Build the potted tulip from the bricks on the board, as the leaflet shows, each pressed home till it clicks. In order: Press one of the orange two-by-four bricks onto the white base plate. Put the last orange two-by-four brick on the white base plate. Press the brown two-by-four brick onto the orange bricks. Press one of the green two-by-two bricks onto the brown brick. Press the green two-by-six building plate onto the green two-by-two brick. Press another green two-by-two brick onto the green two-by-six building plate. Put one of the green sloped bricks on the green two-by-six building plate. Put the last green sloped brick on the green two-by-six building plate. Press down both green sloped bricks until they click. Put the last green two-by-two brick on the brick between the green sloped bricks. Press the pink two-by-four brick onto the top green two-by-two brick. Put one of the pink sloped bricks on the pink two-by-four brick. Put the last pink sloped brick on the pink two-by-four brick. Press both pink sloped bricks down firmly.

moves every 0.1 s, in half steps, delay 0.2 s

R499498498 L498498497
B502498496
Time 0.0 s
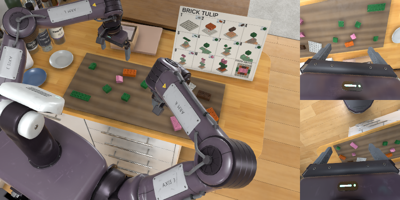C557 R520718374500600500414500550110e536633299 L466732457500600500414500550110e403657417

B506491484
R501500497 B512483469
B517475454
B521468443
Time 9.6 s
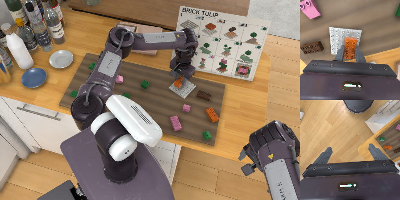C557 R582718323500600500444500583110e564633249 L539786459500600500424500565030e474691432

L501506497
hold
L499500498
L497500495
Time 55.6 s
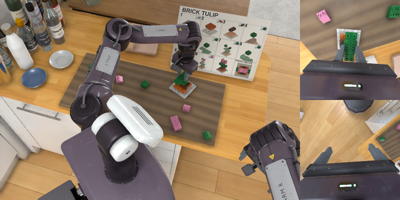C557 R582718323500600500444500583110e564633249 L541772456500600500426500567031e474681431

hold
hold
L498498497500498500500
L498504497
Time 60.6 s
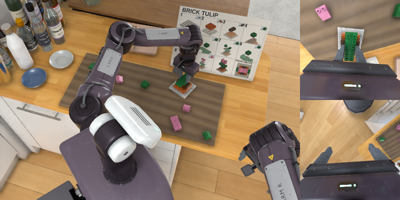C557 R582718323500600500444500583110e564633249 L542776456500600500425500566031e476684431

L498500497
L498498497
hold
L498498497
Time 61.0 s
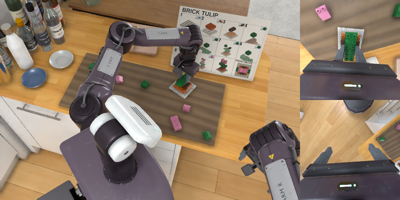C557 R582718323500600500444500583110e564633249 L542776456500600500425500566031e476684431

hold
L498498497500500500514
L498498497500500500513
hold
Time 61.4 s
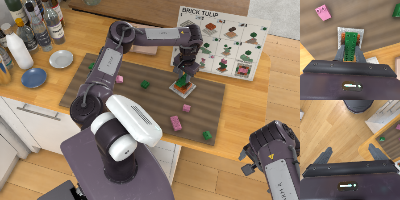C557 R582718323500600500444500583110e564633249 L542776456500600500425500566031e476684431

hold
hold
hold
L499496498
L499482498
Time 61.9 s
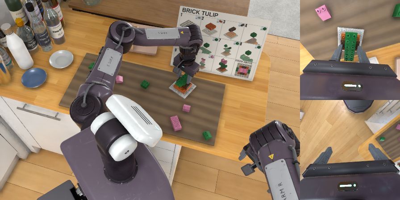C557 R582718323500600500444500583110e564633249 L542776456500600500425500566044e475684431

L493468497
L473472498
L448484500500498500505e459486507
L418496502500496500500
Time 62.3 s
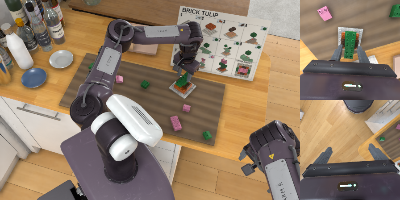C557 R582718323500600500444500583110e564633249 L541772456500600500425500566044e474683431

L400504502500494500504
L392514504500494500500
L392520504500496500500
L398524503500496500500
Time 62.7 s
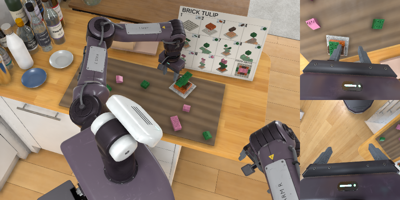C557 R582718323500600500444500583110e564633249 L523772457500600500423500563049e458682434

L407524502500494500500
L425524500
L447520498498498501505
L473510498
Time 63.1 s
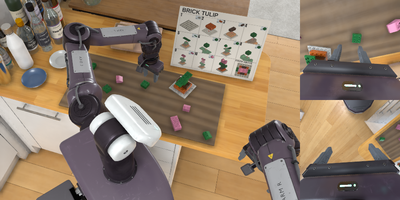C557 R582718323500600500444500583110e564633249 L501778459501600500420500560048e437686432

L492502498
hold
L500498496501500502505
L498498497503500501497
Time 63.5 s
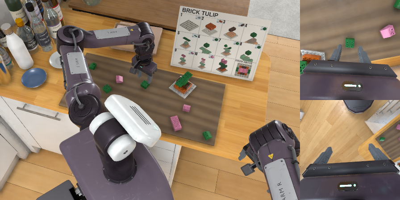C557 R582718323500600500444500583110e564633249 L496780459500600499420501560049e432688430

hold
hold
hold
hold
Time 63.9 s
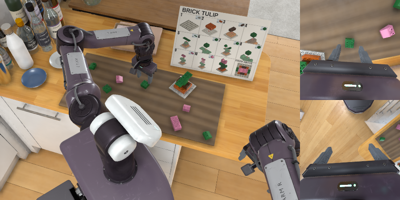C557 R582718323500600500444500583110e564633249 L496780459500600500420500560051e432688430

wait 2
L501514497
L502532496497498499500
L500538496
L499534498500500500500
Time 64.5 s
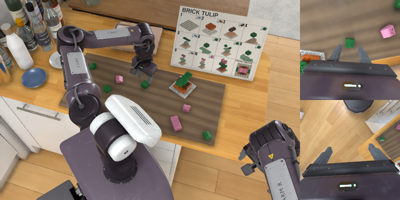C557 R582718323500600500444500583110e564633249 L496781459500600500420500560050e432688430

L499528498
L501520497502500499470
L500508496
hold
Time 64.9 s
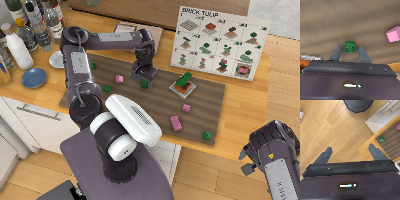C557 R582718323500600500444500583110e564633249 L496789459500600499420500560050e435690431

hold
L499498498
hold
L499494498
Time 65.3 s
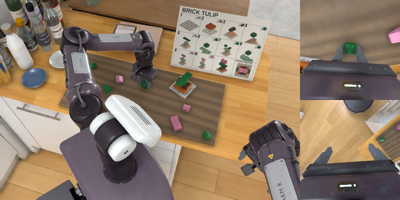C557 R582718323500600500444500583110e564633249 L496791459500600500420500559031e435690431

Re500500504 L500476496e503490501
L504458495
L524448497
L549446495500502500500
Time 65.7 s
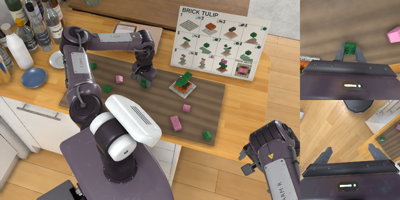C557 R582718323500600500444500583110e564633249 L496789459500600500420500560030e434689431

L579446495500504500500
L599450492499506503500
L605454491501506502500e601470510
L605460491500506500500
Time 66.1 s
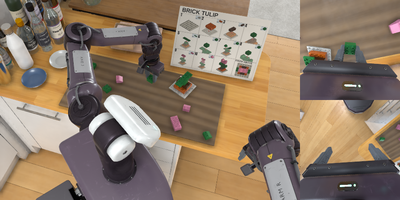C557 R581718323500600500444500583110e564633249 L507778458501600500420501561030e441686433

L599470492
L591482490502504499500
L573492492502504499500
L551498494
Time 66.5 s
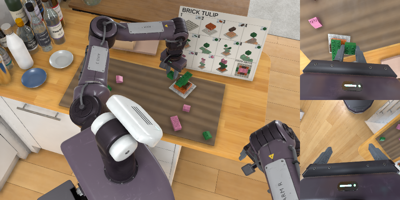C557 R582718323500600500444500583110e564633249 L530769457499600499423500564030e463681433

L527498497501502497500
hold
hold
L496498498500500500500
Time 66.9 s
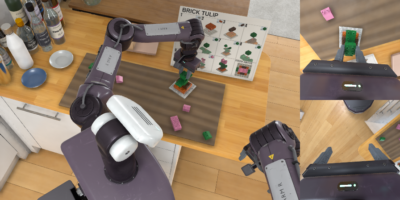C557 R582718323500600500444500583110e564633249 L542769456500600500424500565030e475680431

hold
hold
L501508497501500502500
L499516498
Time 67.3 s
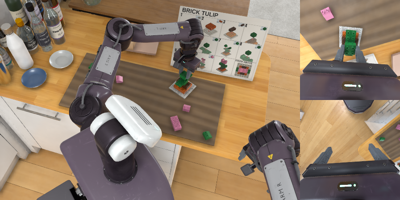C557 R582718323500600500444500583110e564633249 L542769456500600500425501566030e474681431

L497516499
L496508498
L498504497
L499502498
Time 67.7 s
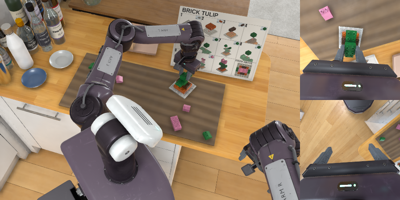C557 R582718323500600500444500583110e564633249 L542772456500600500425500566030e475682431

L499500498
L498502497
L498506497
L498512497
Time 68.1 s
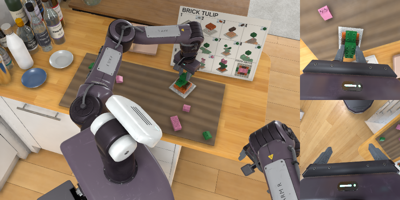C557 R582718323500600500444500583110e564633249 L542772456500600500425500566030e475682431

L498516497
L498516497
L498514497
hold
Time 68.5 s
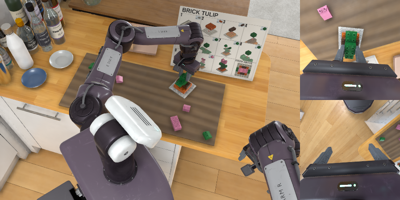C557 R582718323500600500444500583110e564633249 L542773456500600500424500566030e476683431

L498508497
L498500497
hold
hold
hold
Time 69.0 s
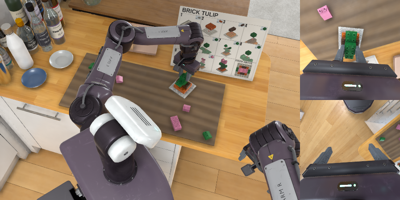C557 R582718323500600500444500583110e564633249 L542773456500600500425500566030e476683431

hold
L498500497498500501514
L498500497498500501513
hold
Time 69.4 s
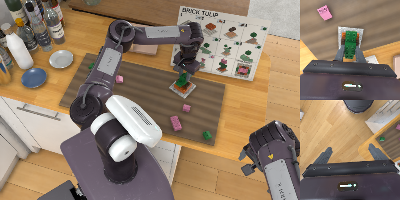C557 R582718323500600500444500583110e564633249 L542773456500600500425500566030e475683431

hold
hold
hold
L498492497
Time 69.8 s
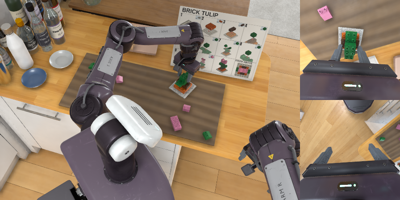C557 R582718323500600500444500583110e564633249 L542773456499600499425500566043e476683431

L498474497e507482496
L500456493502500499504e504470495
L509462469502506499500e508476495
L518480439500512500500
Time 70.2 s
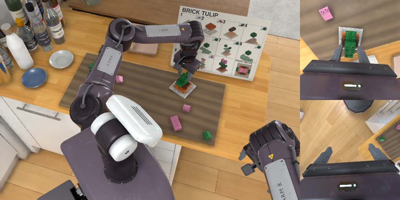C557 R582718323500600500444500583110e564633249 L542770456500600499425500566043e476681431

L533496409501520502500e527486490
L542506386500524500500e538482486
L543516376500526500500e544492484
L541524377500526500500e555508482
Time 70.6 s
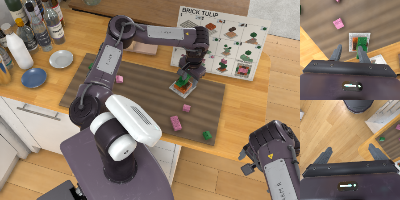C557 R582718323500600500444500583110e564633249 L548766441500600500433500574047e477676430

L543528376498526501500e562512478
L541532377498526501500e567516472
L541530385499524498505e569516466
L536530392499522498500
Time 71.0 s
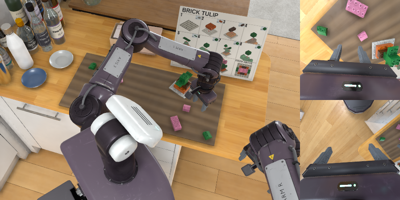C557 R582718323500600500444500583110e564633249 L557772414499600500448499586047e487676426

L529526414499518498500
L518522439500514500500
L509512469500508500505
L502502492499502498497
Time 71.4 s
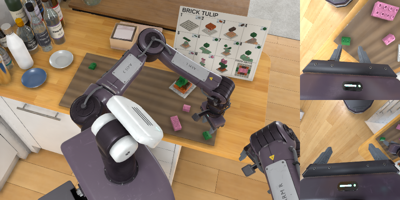C557 R582718322500600500444500583110e564633249 L564779393499600500462500593052e500680419

hold
hold
L496500500500500500507
hold
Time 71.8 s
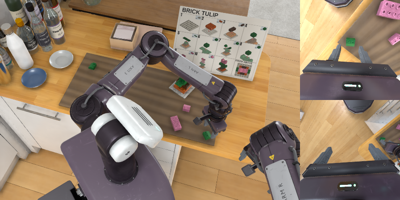C557 R582718323500600500444500583110e564633249 L565780390500600500464500593049e503681417

hold
hold
L497498499
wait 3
L498500501
hold
hold
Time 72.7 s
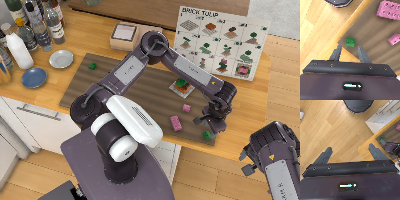C557 R582718323500600500444500583110e564633249 L565780390499600500464500593049e503681417

hold
L496518500
L494538499
L497544499
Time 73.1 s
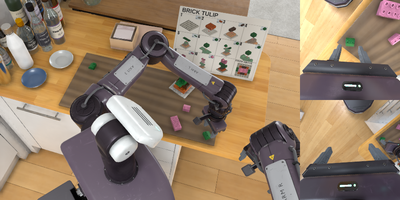C557 R582718323500600500444500583110e564633249 L565781391500600500464500593049e503681417

L498538501e510518494
L497528499e508510495
L497520499502500499470
hold
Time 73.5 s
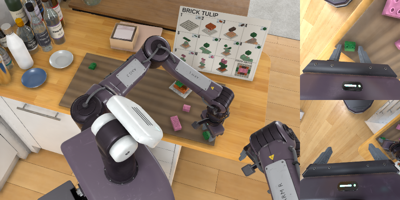C557 R582718323500600500444500583110e564633249 L565790391499600500464500593049e504686416

L497502499
hold
hold
hold
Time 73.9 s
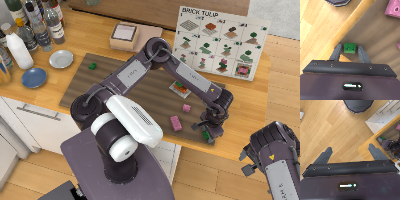C557 R582718323500600500444500583110e564633249 L565792391500600500464500593045e505687416

hold
hold
L497494499
L497478499
L495458503500498500500
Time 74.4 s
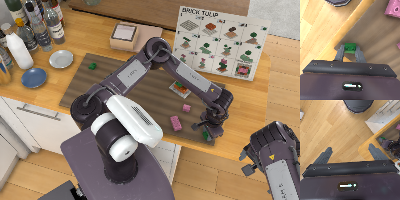C557 R582718323500600500444500583110e564633249 L565792391500600500464500593031e505687416

L485448526500494500500
L471448551498488501500
L458450580497480499500
L448452601500476500500e432474535
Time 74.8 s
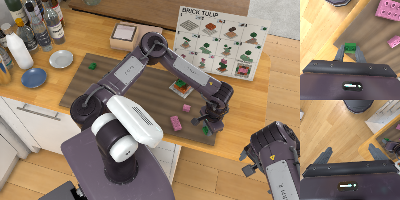C557 R582718322500600500444500583110e564633249 L563783394500600501461499592031e502683418

L443454609500476500500e429472530
L445454608500474500500
L444460606501474502500
L445466605501474502500
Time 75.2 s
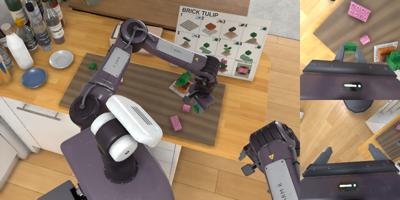C557 R582718323500600500444500583110e564633249 L553773417500600499445501584031e486677427

L449480603500476500500e457496510
L452490596502478499500e471498506
L461498577503482501500
L471502551501486502500
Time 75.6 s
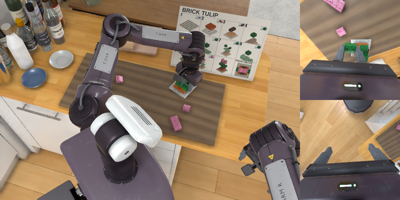C557 R582718323500600500444500583110e564633249 L542767440500600499430501572031e472676431

L484500524
L496498505
hold
hold
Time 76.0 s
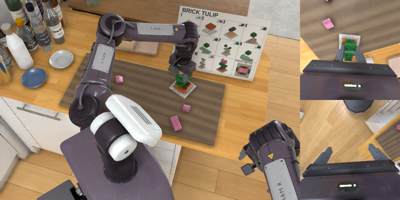C557 R582718323500600500444500583110e564633249 L537767450500600499425500566031e468676432

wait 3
L500498496
hold
L500498496
hold
hold
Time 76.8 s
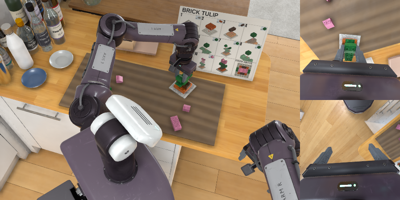C557 R582718323500600500444500583110e564633249 L537767450499600500425500566031e468676432

L498504497502498499500
L497512495
L497516495499500498500
L499516498
L500514500
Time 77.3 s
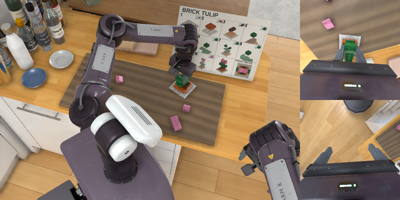C557 R582718323500600500444500583110e564633249 L537769450500600500424500565031e468677432

L499512498
L499508498
L499506498
hold
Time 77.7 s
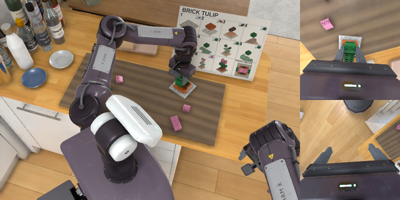C557 R582718323500600500444500583110e564633249 L537773450500600500424500566031e468679432

L500500500
L499500498
L497502495
L497504495
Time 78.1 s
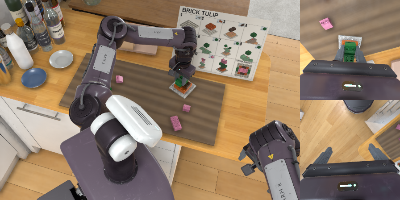C557 R582718323500600500444500583110e564633249 L537773450500600500425501566031e469679432

L498508497
hold
hold
hold
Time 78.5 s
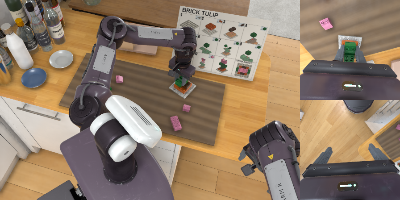C557 R582718323500600500444500583110e564633249 L537774450501600500424500566031e469679432

L499506498500500500514
L499506498500500500513
hold
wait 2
L498498497
